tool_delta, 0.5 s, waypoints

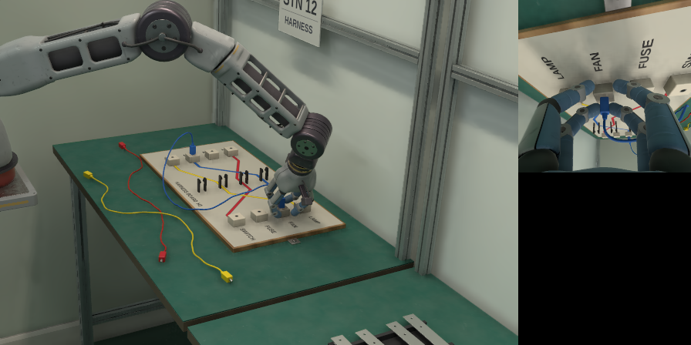R 89 772 1618, -17 88 45, -94 -1 -34, 24, tips 18 -21 147, 18 19 147, -18 12 144, -18 -13 144. Base. Camera 817, 1 39 92, 100 -4 0

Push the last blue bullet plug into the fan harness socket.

R500500494500500500518t500492500i500510500m500503497r500497497 B500500500
